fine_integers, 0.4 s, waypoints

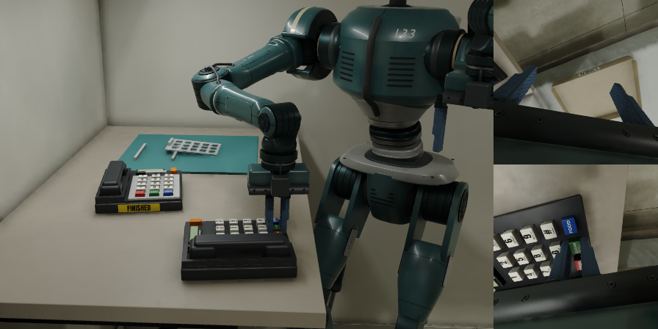R 478 -14 44, 0 0 -100, -66 75 0, 15. L 398 309 238, 0 0 -100, 0 100 0, 110. Base. Camera 1300 540 497, -75 -58 -32, -61 79 1
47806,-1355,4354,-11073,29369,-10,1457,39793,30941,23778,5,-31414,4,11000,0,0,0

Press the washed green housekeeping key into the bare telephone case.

47711,-1225,4731,-11071,29371,-14,2957,39738,30928,23763,4,-31417,0,11000,-8,-10,-3
